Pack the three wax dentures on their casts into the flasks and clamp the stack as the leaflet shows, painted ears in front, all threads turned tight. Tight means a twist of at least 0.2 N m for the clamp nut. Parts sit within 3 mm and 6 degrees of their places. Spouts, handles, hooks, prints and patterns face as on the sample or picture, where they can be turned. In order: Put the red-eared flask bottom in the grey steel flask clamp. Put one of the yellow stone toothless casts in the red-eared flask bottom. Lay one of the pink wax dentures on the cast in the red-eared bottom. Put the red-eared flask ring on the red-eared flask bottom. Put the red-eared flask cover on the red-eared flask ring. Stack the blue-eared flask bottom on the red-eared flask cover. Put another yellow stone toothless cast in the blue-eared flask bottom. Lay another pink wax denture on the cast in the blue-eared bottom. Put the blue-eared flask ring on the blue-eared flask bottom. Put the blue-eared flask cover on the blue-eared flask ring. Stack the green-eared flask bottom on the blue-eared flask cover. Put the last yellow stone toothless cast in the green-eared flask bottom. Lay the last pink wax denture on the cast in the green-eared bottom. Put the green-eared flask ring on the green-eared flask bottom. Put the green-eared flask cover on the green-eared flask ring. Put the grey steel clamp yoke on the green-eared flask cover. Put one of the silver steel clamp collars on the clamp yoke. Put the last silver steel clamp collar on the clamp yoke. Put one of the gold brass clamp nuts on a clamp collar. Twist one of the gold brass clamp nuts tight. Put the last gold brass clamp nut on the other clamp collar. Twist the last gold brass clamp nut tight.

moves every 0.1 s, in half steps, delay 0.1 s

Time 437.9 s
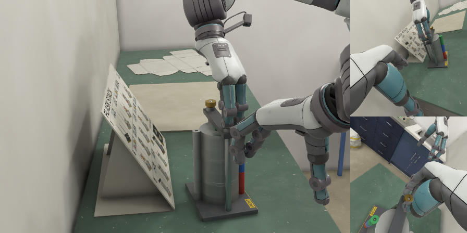C521 R526594491499600501511501401016t522541652i534576654m508577654e541523625 L541590420497597523568519429119t522514652i530370654m506370654e669547378

R502498500498560502500
R500500500498558502500e564366452
R500498500500556502500
R500498502500554502500t501514496m500494498e573382426
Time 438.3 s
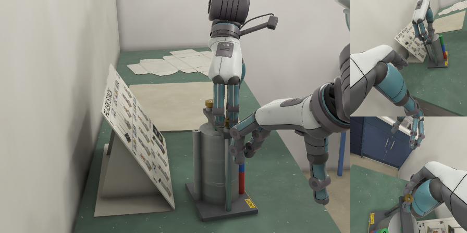C521 R527594491500600500467500405015t522541652i534576654m508577654e552497620 L541590420497597523568519429119t522514652i530370654m506370654e669547378

R500498502500552502500t501513496e553424443
R500498502500550500500t501514496m500493498e523468468
R500500500500554500500e496502484
R500500500500568502500e473534487
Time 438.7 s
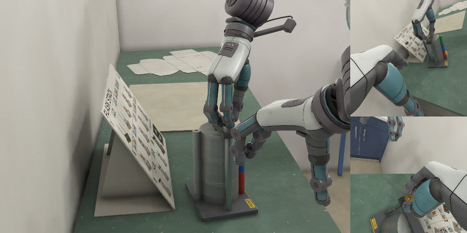C521 R527593491500600500435500424016t521541652i534576654m509578654e562481609 L542590420497597523568519429119t522514652i530370654m506370654e669547378

R500498498502584502500e473532469
R500500498502594502500
R500500496502600502500e494510414
R500498496502602502500e463558427
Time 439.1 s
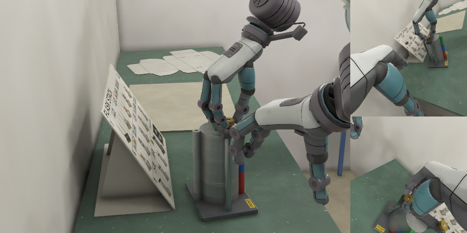C521 R527593490500600500403500476016t522541653i534576654m509577654e558485602 L541590420497597522568519429119t522514652i530370654m506370654e669547378

R500500498500602500500e440602438
R498500498500600500500e441614433
R498498496502600500500e443630435
R500498496504602500500e455628432
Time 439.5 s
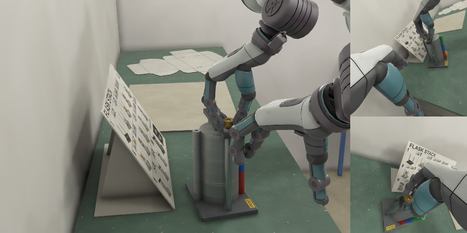C521 R527594490500600499412501548016t521540653i534575654m509577654e548502588 L541590420497597522568518429119t522514652i530370654m506370654e669547378

R498500498502606498500
R498500500502596498500e498544438
R500500500502576500500e509508449
R500500500502550500500e511492469
